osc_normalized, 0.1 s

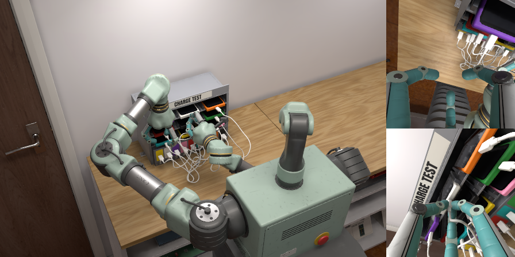R 615 3 204, 100 0 -6, -6 5 -100, 1, tips 0 -12 144, 6 5 145, -3 6 145. L 532 152 220, 0 0 -100, 76 -65 0, 48, tips 0 32 133, 27 -16 133, -28 -16 133. Base. Camera -544 495 1253, 69 -30 -66, -42 -91 -3

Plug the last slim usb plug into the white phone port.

[-0.020, -0.002, 0.000, 0.000, 0.000, 0.000, 1.00, 0.000, -0.069, 0.032, 0.088, 0.050, 0.050, -0.082, 0.050, 0.050, -0.107, 0.045, -0.047, 0.013, -0.004, 0.135, 0.33, 0.000, 0.000, 0.000, 0.000, 0.000, 0.000, 0.000, 0.000, 0.000, 0.000, 0.000, 0.000]
